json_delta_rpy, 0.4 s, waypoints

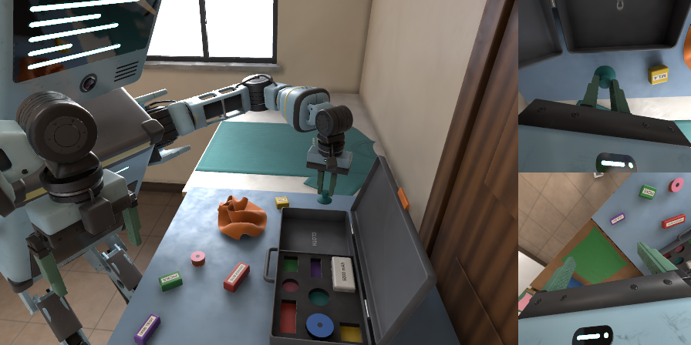R 412 -130 243, 0 0 -100, 0 100 0, 110. L 491 473 73, -1 0 -100, -97 -24 1, 20. Base. Camera 818 -294 603, -51 70 -50, 81 59 0

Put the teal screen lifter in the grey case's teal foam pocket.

{"right": {"position": {"x": 0.2, "y": -0.4, "z": -0.1}, "rotation": {"roll": -0.1, "pitch": -0.1, "yaw": 0.0}}, "left": {"position": {"x": 36.0, "y": -75.6, "z": 27.7}, "rotation": {"roll": 0.0, "pitch": 0.1, "yaw": 0.3}, "grip": 0.00}, "base": {"forward": -0.4, "left": 0.1, "turn_left": 0.0}}
